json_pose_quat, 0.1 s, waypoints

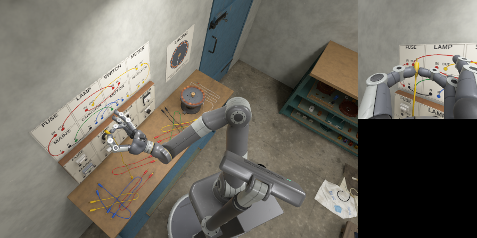R 448 468 1427, 54 78 32, 82 -57 0, 5, tips 0 -17 159, 30 95 176, 0 12 160, -30 94 176. Base. Camera -116 444 2381, 46 -26 -85, -39 -92 7
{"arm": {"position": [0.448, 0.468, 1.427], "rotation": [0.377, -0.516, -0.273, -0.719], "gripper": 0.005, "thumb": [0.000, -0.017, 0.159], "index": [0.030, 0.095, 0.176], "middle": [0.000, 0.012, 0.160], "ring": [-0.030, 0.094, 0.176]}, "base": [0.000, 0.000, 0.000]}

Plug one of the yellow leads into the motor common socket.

{"arm": {"position": [0.452, 0.464, 1.426], "rotation": [0.380, -0.509, -0.268, -0.724], "gripper": 0.000, "thumb": [0.000, -0.007, 0.153], "index": [0.030, 0.094, 0.177], "middle": [0.000, -0.001, 0.153]}}
